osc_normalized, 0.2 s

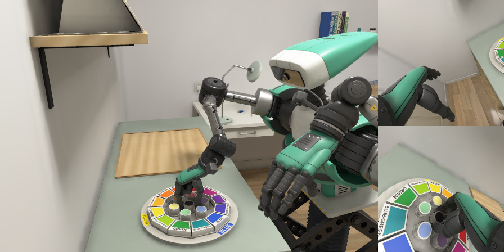R 488 37 40, 0 0 -100, 94 -34 0, 21, tips 15 22 125, 15 69 126, 7 45 62, -10 43 56, -22 41 51. L 336 387 255, 0 0 -100, -96 -29 0, 96, tips 15 12 123, 21 -106 124, 4 -106 125, -13 -107 122, -28 -104 102. Base. Camera 586 853 570, -12 -94 -32, -99 14 -2

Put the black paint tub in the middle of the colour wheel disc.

[0.000, 0.003, 0.093, 0.000, 0.000, 0.000, 0.42, 0.000, -0.026, 0.000, 0.000, 0.037, 0.000, 0.000, -0.006, 0.025, 0.001, -0.008, 0.011, -0.002, -0.004, 0.007, 0.000, 0.000, 0.000, 0.000, 0.000, 0.000, -1.00, 0.000, 0.000, 0.000, 0.000, 0.000, 0.000, 0.000, 0.000, 0.000, 0.000, 0.000, 0.000, 0.000, 0.000, 0.000, 0.000, 0.000, 0.000]
